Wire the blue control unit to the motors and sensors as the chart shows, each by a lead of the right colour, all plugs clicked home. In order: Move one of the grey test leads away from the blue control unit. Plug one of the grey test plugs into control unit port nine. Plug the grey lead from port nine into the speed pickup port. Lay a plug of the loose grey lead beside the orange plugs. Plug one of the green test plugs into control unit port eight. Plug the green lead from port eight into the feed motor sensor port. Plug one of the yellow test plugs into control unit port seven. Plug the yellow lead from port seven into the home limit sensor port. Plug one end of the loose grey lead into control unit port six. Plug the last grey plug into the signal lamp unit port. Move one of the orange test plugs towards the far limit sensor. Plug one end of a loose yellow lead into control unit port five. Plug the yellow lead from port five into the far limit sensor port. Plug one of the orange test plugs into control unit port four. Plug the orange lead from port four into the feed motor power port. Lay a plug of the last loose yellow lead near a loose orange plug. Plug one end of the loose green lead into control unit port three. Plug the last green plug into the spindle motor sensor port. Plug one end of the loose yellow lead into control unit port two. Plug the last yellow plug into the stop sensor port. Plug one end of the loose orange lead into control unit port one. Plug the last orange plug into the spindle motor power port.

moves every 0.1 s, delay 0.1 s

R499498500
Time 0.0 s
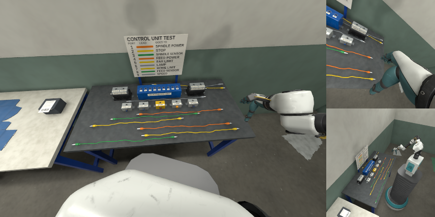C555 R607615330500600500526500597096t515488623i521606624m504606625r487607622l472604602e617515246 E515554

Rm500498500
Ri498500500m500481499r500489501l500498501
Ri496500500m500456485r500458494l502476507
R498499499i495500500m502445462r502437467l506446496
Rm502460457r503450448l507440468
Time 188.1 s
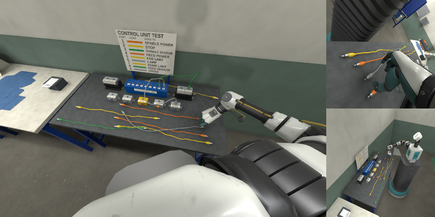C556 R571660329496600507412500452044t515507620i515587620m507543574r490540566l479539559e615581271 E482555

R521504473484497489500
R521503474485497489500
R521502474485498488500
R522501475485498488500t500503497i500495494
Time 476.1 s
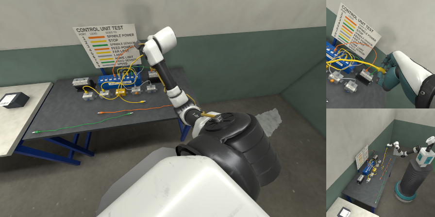C556 R489583403486592537475461588003t518534606i519558607m506545563r490543556l478542551e529608322 E461555

R536540503494502498500
R536540503494502498500
R535540503494502498500
R535540503494502498500
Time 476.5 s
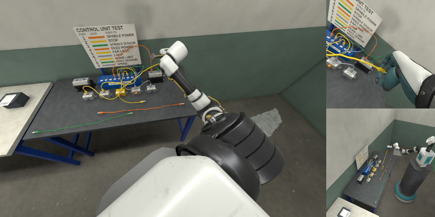C556 R506603404490596528477471593003t518534606i519558607m506545563r490543556l478542551e563605317 E461555

R535540503494502498500
R536540503494502498500
R535539504494502498500
R535540504494502498500
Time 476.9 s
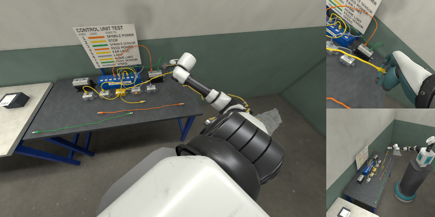C556 R522621406493598519479480596003t518534606i519558607m506545563r490543556l478542551e582595312 E461555

R535540504495502498500
R535540503495502498500
R535540503494502498500
R535540504494503498500t503522488i505478482
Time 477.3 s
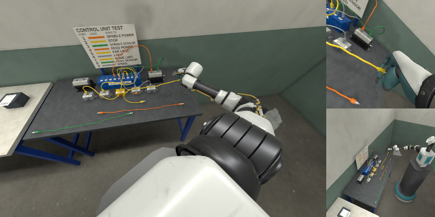C556 R537639407496599511481489598003t518534606i519558607m506545563r490543556l478542551e588591310 E461555

R535542504494503497500
R533541503494502497500
R531541503495502498500
R522541502497501499500
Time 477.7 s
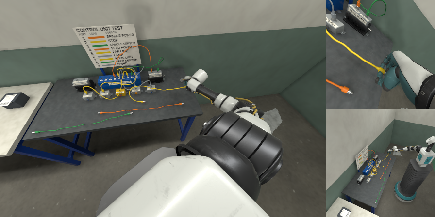C556 R551657408500600502484498599003t518534606i519558607m506545563r490543556l478542551e584597308 E461555

R514543500498501499500
R506540500
R501537499
R499529499
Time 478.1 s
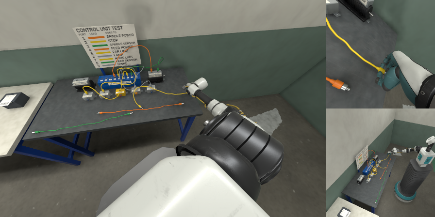C556 R556673409500600500485500599003t518534606i519558607m506545563r490543556l478542551e576604307 E461555

R499520499
R499509499
hold
hold
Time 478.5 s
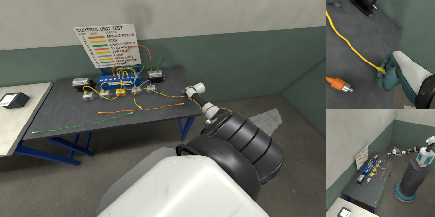C556 R555681409500600500485500599003t518534606i519558607m506545563r490543556l478542551e569609308 E461555

hold
Rt503519491i505481486
Rt501508497i502491495
Rt500499500i501500500
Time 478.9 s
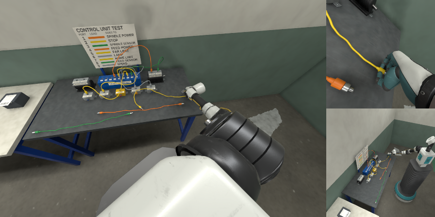C556 R555681409500600500485500599003t519534606i518558607m506545563r490543556l478542551e569609308 E461555

Rt500497501i500502500
Rt500496501i499504500
Rt499491501i498509500m500499504r500500503l500499503
Rt498491501i498509500m500500506r500499504
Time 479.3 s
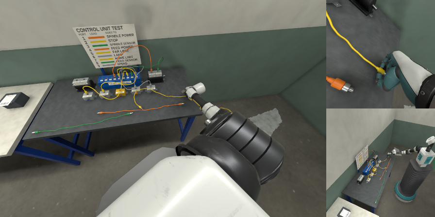C556 R556681409500600500485500599011t518528608i518563608m506545564r490543556l478541551e569609308 E461555

Rt499497499i499506500m500500506r500498507l501498506
Ri500501500m500500506
R500492499m500499505r500500503l500500503
R500485499m500499504r500500502l500500502
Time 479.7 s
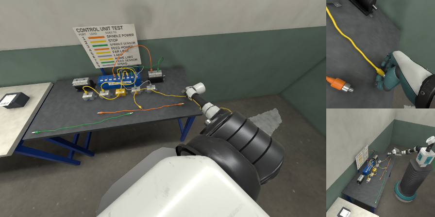C556 R556680409500600500485500599017t517525607i517569608m506544572r490541563l478539557e570609307 E461555

R499479499r500500502
R499476499
R499476499r500500502l501500501
R499480499
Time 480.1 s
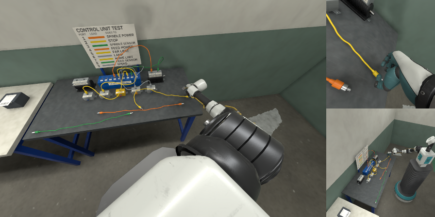C556 R556671409500600500485500599016t517525607i517568608m506543574r490541565l478539559e576605307 E461555

R499487499
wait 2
R499498499
Rt500502500i500499500
R498497494498497498500t500503499i500497499r500500499
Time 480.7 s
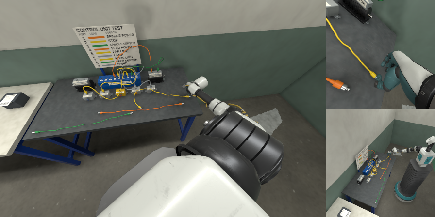C556 R555668409500600500485500599016t517525607i517568608m506543574r490541566l479539559e578603307 E461555

R496497487496493497500t500501500i500499500r500499500
R493496480494489496500
R491495476492486495500
R490495474492484494500
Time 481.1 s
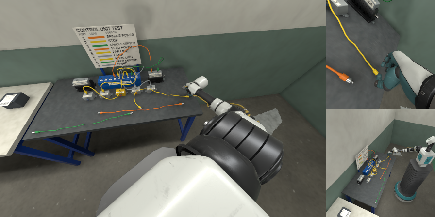C556 R554668404504600495476506597014t517527606i517567608m506543574r490540566l479539559e581601306 E461555

R490496472492483495500
R491497472491483495500
R491496472491483496500
R491496473492483497500
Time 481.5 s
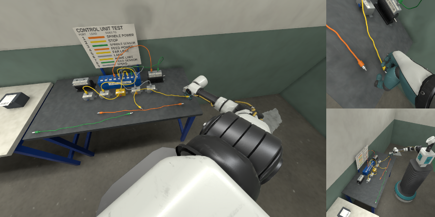C556 R550667391516598485452521585014t517527607i517567608m506543574r490540566l479539559e586596306 E461555

R492496472492483497500
R492497472492483497500
R492497472492482497500
R493497472493483498500
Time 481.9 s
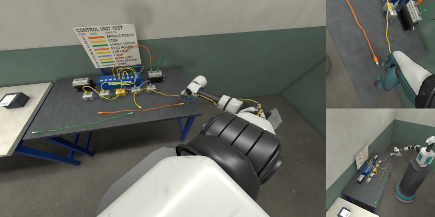C556 R547666380524595480436531570014t517527607i517567608m506543574r490540566l479539559e589593306 E461555

R494497472493483499500
R494497472492482499500
R494497473492482500500
R494497473493483500500
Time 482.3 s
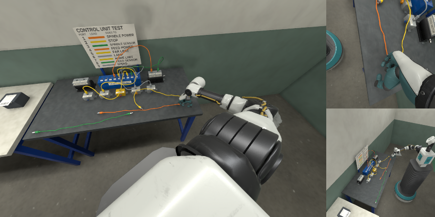C556 R545665367533592477419540544014t517527607i517567608m506543574r490540566l479539559e592588306 E461555

R495497473493483500500
R496497472493482501500
R496498473493483501500
R496497473493483501500
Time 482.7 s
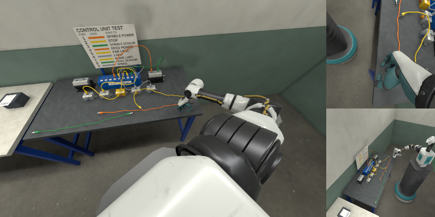C556 R543665357537590477412542521014t517527607i517567608m506543574r490540566l479539559e594585306 E461555

R496497473492482502500
R497497474493482503500
R497498474493483503500
R498498474493483503500
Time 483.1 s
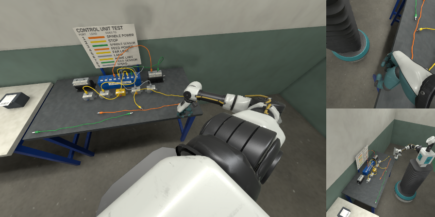C556 R542664346540589479409540493014t517527607i517567608m506543574r490540566l479539559e595584305 E461555

R498498474492483503500
R498497474493483503500
R498497475493483504500
R499498475492483505500
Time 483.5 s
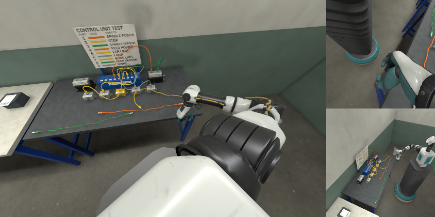C556 R542663334542589481413533463014t517527607i517567608m506543574r490540566l479539559e595586303 E461555

R500498476492483505500
R500498475493483505500
R501498476493483505500
R501498476492483505500
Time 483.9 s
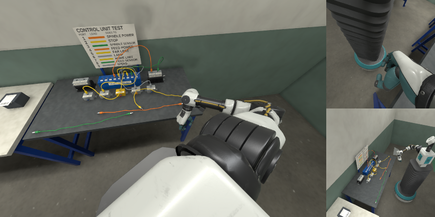C556 R542663324539590481423521439014t517527607i517567608m506543574r490540566l479539559e595589300 E461555

R500497477492484506500
R500498480493486505500
R501498484494488504500
R500498490496493503500
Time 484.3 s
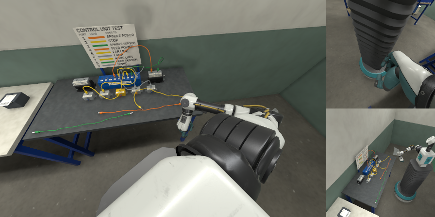C556 R542663315536591481438508422014t517527607i517567608m506543574r490540566l479539559e594593297 E461555

hold
hold
hold
hold
hold
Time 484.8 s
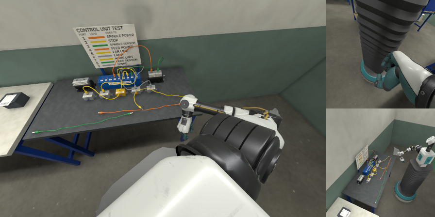C556 R543663313535591480441505419014t517527607i517567608m506543574r490540566l479539559e595593297 E461555

R498500501
hold
R498500501
R498499500
hold
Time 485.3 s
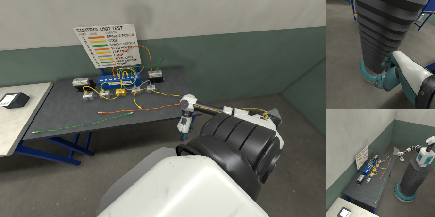C556 R542663314535591480441505419014t517527607i517567608m506543574r490540566l479539559e594594296 E461555

hold
B502500503
B506498511
B512496523
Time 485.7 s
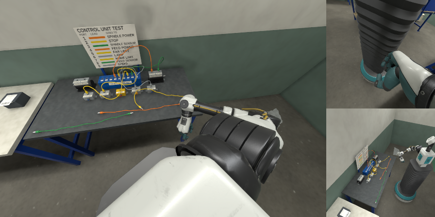C556 R542663314535591480441505420014t517527607i517567608m506543574r490540566l479539559e594594296 E461555

B518495535
B523493546
B528492554
B533491562
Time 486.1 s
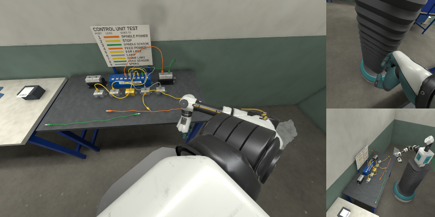C556 R542663314535591480441505420014t517527607i517567608m506543574r490540566l479539559e595595294 E461555

B537491570
B538490574
B540490578
B541490579
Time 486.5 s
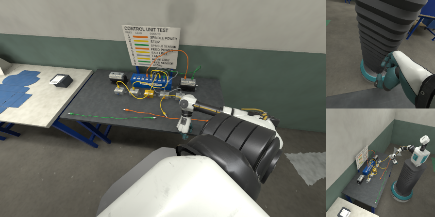C556 R542663314535591480441505420014t517527607i517567608m506543574r490540566l479539559e596595291 E461555

B542490580
B540490577
B538490573
B536491569
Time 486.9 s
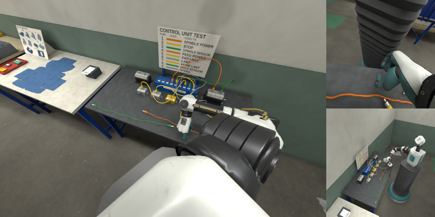C556 R542663313535591480441505419014t517527607i517567608m506543574r490540566l479539559e594594296 E461555

B532492561
B527493553
B522493544
B516495533
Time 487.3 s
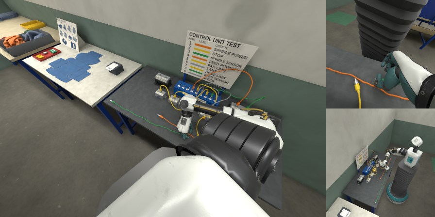C556 R542663313535591479441505419014t517527607i517567608m506543574r490540566l479539559e596594292 E461555

B511496522
B506498510
hold
hold
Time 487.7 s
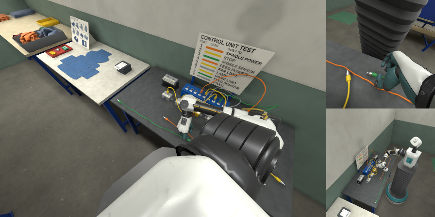C556 R542663313535591480441505419014t517527607i517567608m506543574r490540566l479539559e594594295 E461555

hold
hold
hold
R499511501
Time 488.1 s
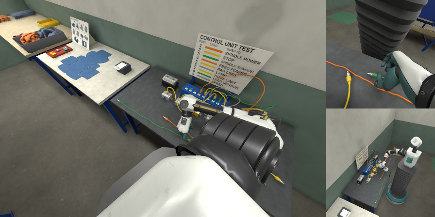C556 R542663314535591480441505420014t517527607i517567608m506543574r490540566l479539559e594594297 E461555

R499522501
R498526499
R498522499500500499500
R499513499
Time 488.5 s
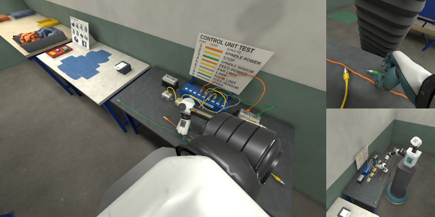C556 R542673313535591479441505420014t517527607i517567608m506543574r490540566l479539559e587607289 E461555

hold
hold
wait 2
R503503497t500501499i500498499
R507508494501500500500t500506498i501493498m500500498r500501498l500500499
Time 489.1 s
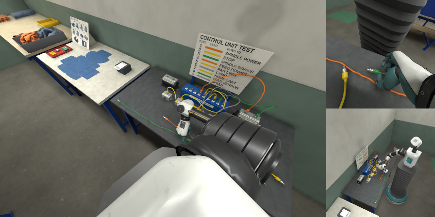C556 R542674313536591479441505420014t517527607i517567608m506543574r490540566l479539559e586608287 E461555

R507511494t500502499i500497499m501500500r500501500l500499500
R504511496t501507498i501493498m500500498r500501498l500500498
R501511498t500499501i499502501m500500501r500500501l500500501
R499509499
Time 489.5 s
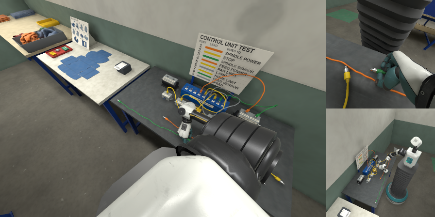C556 R545679312536591480441506420005t518532605i518561606m506543572r490541565l479539558e585609284 E461555

R499507500
R499505500t500498501
hold
Ri500501501
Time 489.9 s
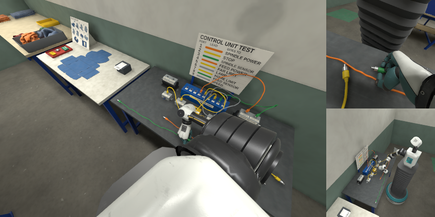C556 R545682311536591480441505420010t517529606i518564607m506543574r490541566l478539560e584611283 E461555

Rt500505500i500496501
hold
Ri500496501
Rt500503500i501495501
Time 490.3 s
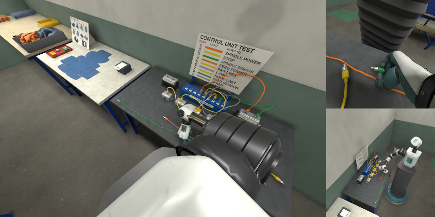C556 R545682311535591480441505420005t518532607i518561608m506543574r490541566l478539560e584611283 E461555

Rt500502498i501496498
Rt501512493i502487493m500500498r500500497l501500498
Rt502522486i504480486m500500497
Rt503521487m500500497r500500497l501500497
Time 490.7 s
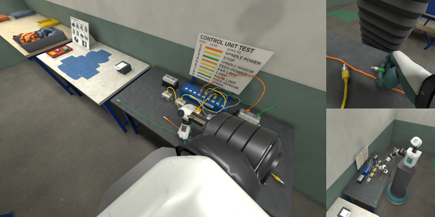C556 R545682311535591480441505420003t518533606i518559607m506543573r490541565l479539559e584611283 E461555

Rt502517491i503484491m500500497r500500497l501500497
Rt501513494i502488494m500500497r500500497
Rt501510495i502489495m500500497r500500497l500500498
Rt501512494i502488494m500500497r500500497l500500498
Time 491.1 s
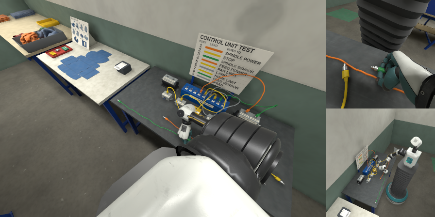C556 R545683311536591480441506420002t518534606i518559607m506543569r490540561l479539556e583611283 E461555

R499500500t501512494m500500497l500500498
Rt501511495i502489495m500500497r500501497l500501498
Rt502514493i503487493m500500497l500501498
R499498500t502516491i503485492m500501498
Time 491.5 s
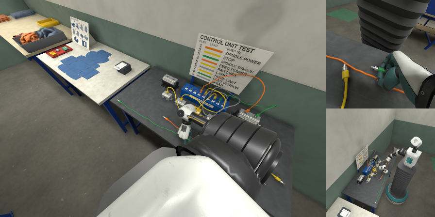C556 R545683311535591480441506420002t518534606i518558607m507543565r490540558l479539553e583612283 E461555

R499496500t502519489i504483490r499501499l500501499
R499494500t502518490m500501499
R499493500t501513493i502487493m500501498r500501498l500501499
R499492500t501511495i502489495m500501499r500501499l500501499
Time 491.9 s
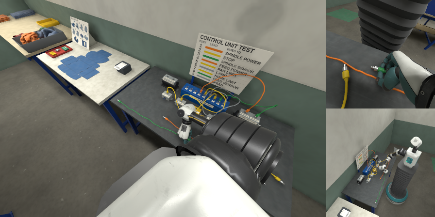C556 R545681311535591480441506420002t518534606i518558607m506544563r490542557l478541551e584611283 E461555

R499491500
R499491500t503511494r500501500
R499492500
hold
